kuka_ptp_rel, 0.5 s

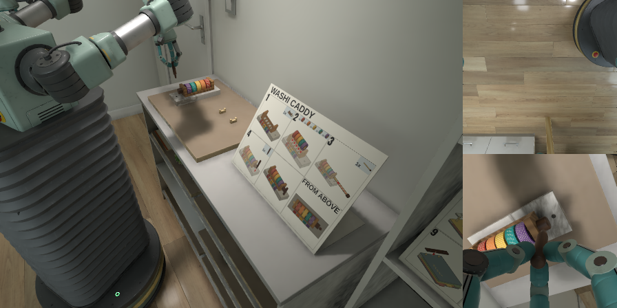R joints 108 17 -106 80 -112 106 116, 566 -102 206, 5 -13 -99, -1 99 -13, 8, tips 0 -14 146, 11 6 146, -10 5 146. L joints 101 -5 62 120 12 139 95, 288 447 316, 0 0 -100, 0 -100 0, 142, tips 0 82 147, 71 -41 147, -71 -41 147. Torso joints 345. Base. Camera -310 -883 650, 67 38 -63, 49 -87 0

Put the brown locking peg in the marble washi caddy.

R: PTP_REL {A1 -5.50, A2 -0.58, A3 -0.51, A4 0.64, A5 -2.74, A6 -4.29, A7 4.22}
R: GRIP(0.0)
